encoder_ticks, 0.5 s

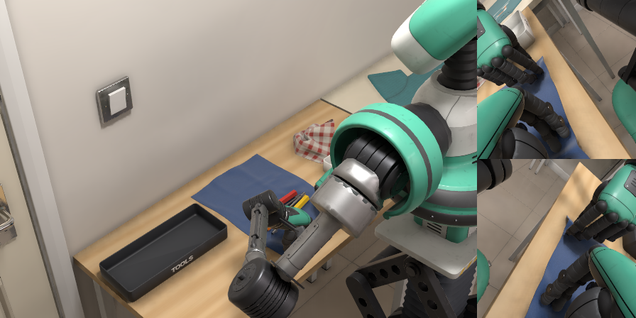R joints 23 42 -60 114 60 -56 -38, 284 -21 16, 0 1 -100, 0 100 1, 17, tips 15 16 125, 24 48 125, 6 49 126, -10 40 66, -21 39 59. L joints 10 57 -45 118 74 -53 -55, 281 127 16, 1 -1 -100, 0 100 -1, 17, tips 15 -22 125, 24 -58 126, 6 -49 126, -10 -40 66, -21 -39 59. Torso joints 324. Base. Camera -501 1024 1227, 58 -53 -62, -69 -72 -3
2314,2526,1363,3343,2734,1415,1613,17,15,16,125,24,48,125,6,49,126,-10,40,66,-21,39,59,2166,2701,1532,3386,2892,1450,1422,17,15,-22,125,24,-58,126,6,-49,126,-10,-40,66,-21,-39,59,324,0,0,2048

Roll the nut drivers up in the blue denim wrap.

2311,2525,1361,3334,2739,1422,1605,0,18,52,116,20,36,119,5,36,119,-10,40,60,-20,40,55,2164,2698,1529,3379,2891,1452,1416,0,18,-54,116,21,-42,120,5,-37,119,-10,-40,60,-20,-40,55,324,0,0,2048
